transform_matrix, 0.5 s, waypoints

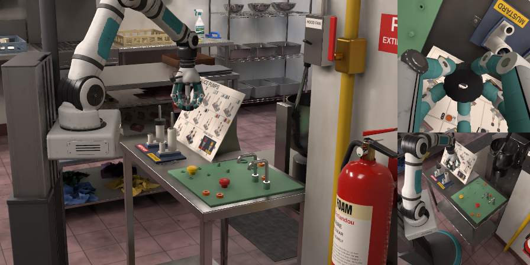R 415 410 228, 1 -3 -100, 4 100 -3, 42, tips 0 -29 145, 27 -9 145, 18 23 146, -17 24 146, -28 -9 146. Base. Camera 297 -1760 756, 7 96 -28, 100 -7 0
matrix: -0.999 0.043 0.007 0.415 0.042 0.999 -0.034 0.410 -0.008 -0.033 -0.999 0.228; gripper: 0.042; thumb: 0.000 -0.029 0.145; index: 0.027 -0.009 0.145; middle: 0.018 0.023 0.146; ring: -0.017 0.024 0.146; little: -0.028 -0.009 0.146
base: 0.000 0.000 0.000

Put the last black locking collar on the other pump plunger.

matrix: -1.000 -0.001 0.000 0.353 -0.001 1.000 -0.008 0.461 0.000 -0.008 -1.000 0.212; gripper: 0.027; thumb: 0.000 -0.021 0.142; index: 0.014 -0.004 0.140; middle: 0.009 0.012 0.140; ring: -0.009 0.012 0.140; little: -0.013 -0.004 0.139
